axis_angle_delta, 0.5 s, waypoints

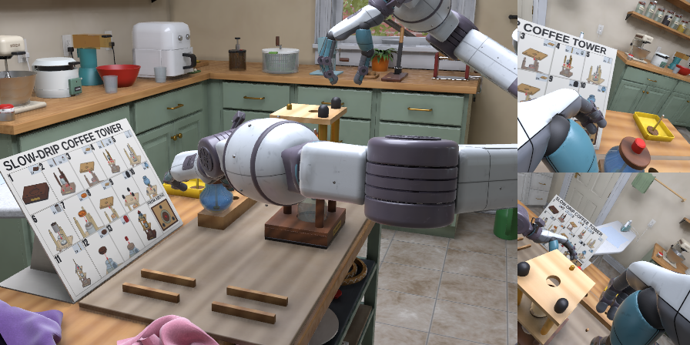R 632 29 371, 1 0 -100, 95 31 1, 37, tips 21 30 153, 34 87 155, 10 86 155. L 870 289 139, 15 -74 -65, -98 -20 1, 94, tips 21 0 153, 33 -115 154, 9 -115 154. Base. Camera 158 1355 559, 45 -84 -30, -88 -47 0

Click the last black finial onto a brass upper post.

right position: 6.7 -5.7 -18.9; rotation: -0.08 0.12 0.99 5.1; gripper: 3.7; thumb: 0.0 0.0 0.0; index: 0.0 0.0 0.0
left position: 0.0 0.1 -0.1; rotation: -0.69 0.72 0.01 0.1; thumb: 0.0 0.0 0.0; index: 0.0 0.0 0.0; middle: 0.0 0.0 0.0
base: 0.0 0.0 0.0
